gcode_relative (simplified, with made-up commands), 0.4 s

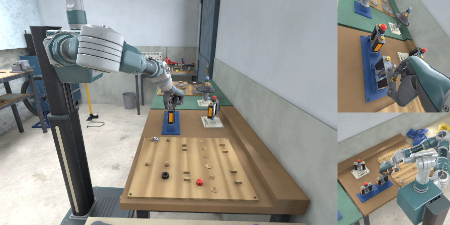R 458 -26 106, -1 0 -100, 60 80 0, 2, tips 17 34 106, 18 57 108, 6 45 62, -10 42 56, -22 42 51. Base. Camera 498 -869 440, -6 92 -38, 100 7 1

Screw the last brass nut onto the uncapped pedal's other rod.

G91 G1 X-1.5 Y-1.2 Z0.5 A-0.3 B-0.4 C-42.7 S0.0
